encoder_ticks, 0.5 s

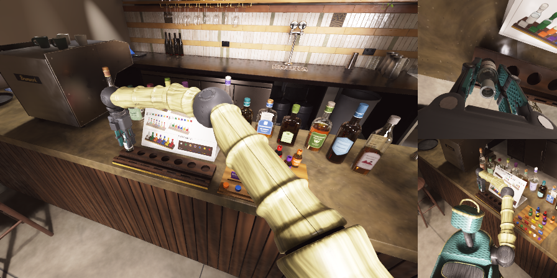R joints 101 -3 67 50 114 80 -97, 922 173 84, 0 1 -100, -56 -83 0, 35. Torso joints 671. Base. Head -16 36. Camera 135 -24 615, 78 -22 -59, -27 -96 0
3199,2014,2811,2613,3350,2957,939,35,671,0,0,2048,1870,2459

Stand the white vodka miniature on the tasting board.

3192,2016,2808,2617,3345,2948,942,24,671,0,0,2048,1870,2459
